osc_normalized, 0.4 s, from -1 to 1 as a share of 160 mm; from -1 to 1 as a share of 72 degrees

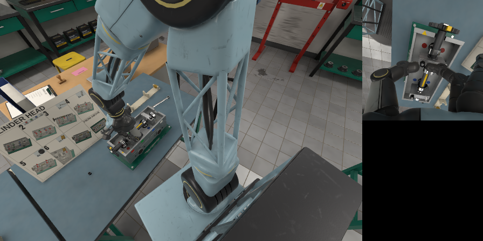R 452 120 152, 0 0 -100, 87 49 0, 12, tips 0 -19 158, 30 124 157, 0 17 160, -30 124 157. Base. Camera -1 158 780, 48 -37 -79, -61 -79 0

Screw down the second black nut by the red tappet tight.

[0.000, 0.000, 0.000, 0.000, 0.000, -0.007, 0.92, 0.000, 0.026, -0.001, 0.000, 0.000, 0.000, 0.000, -0.026, 0.001, 0.000, 0.000, 0.000, 0.000, 0.000, 0.000]
